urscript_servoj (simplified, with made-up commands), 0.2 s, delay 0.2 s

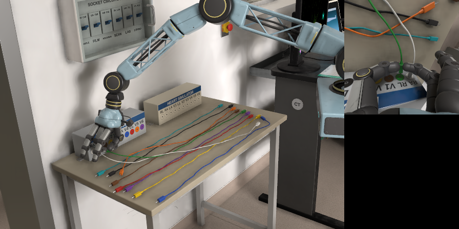R joints 5 65 16 66 -1 39 -69, 952 124 37, 17 24 -96, 30 91 28, 4, tips 0 -16 158, 30 94 176, 0 12 160, -30 94 177. Torso joints 568. Base. Camera 259 1490 799, 27 -88 -38, -96 -27 -6
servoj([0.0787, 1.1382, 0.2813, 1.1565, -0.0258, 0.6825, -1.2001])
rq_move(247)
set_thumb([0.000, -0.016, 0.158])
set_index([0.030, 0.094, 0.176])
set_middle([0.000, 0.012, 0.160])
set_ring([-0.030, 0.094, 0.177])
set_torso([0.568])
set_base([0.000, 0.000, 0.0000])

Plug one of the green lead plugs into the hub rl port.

servoj([0.0806, 1.1588, 0.2834, 1.1102, -0.0282, 0.7112, -1.2092])
rq_move(255)
set_thumb([0.000, -0.008, 0.155])
set_middle([0.000, 0.002, 0.155])
set_base([0.000, 0.000, -0.0002])
